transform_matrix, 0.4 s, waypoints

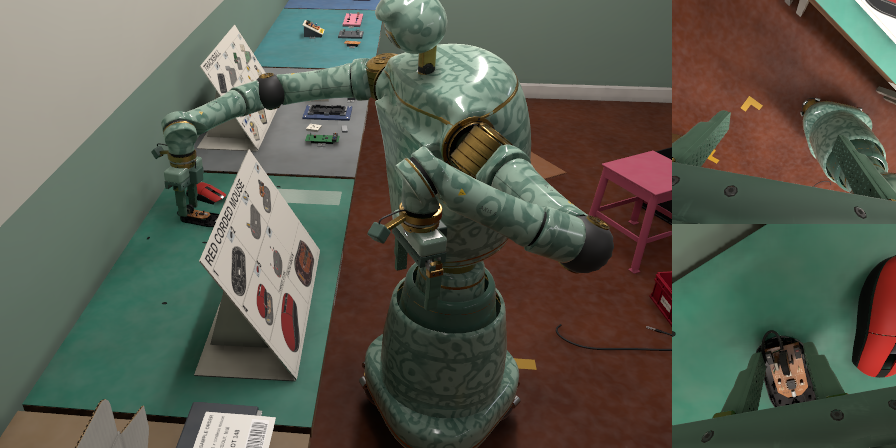R 644 -246 28, 3 5 -100, -62 -78 -6, 42. L 339 441 197, 0 0 -100, 0 -100 0, 110. Base. Camera 776 1270 903, -28 -80 -53, -94 34 -1
right matrix: 0.782 -0.622 0.032 0.644 -0.623 -0.781 0.048 -0.246 -0.005 -0.058 -0.998 0.028; gripper: 0.042
left matrix: 1.000 0.000 0.002 0.339 0.000 -1.000 -0.001 0.441 0.002 0.001 -1.000 0.197; gripper: 0.110
base: 0.000 0.000 0.000

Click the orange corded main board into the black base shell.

right matrix: 0.788 -0.615 0.032 0.643 -0.616 -0.786 0.048 -0.245 -0.005 -0.058 -0.998 0.039; gripper: 0.026
left matrix: 1.000 0.000 0.001 0.339 0.000 -1.000 0.000 0.441 0.001 0.000 -1.000 0.197
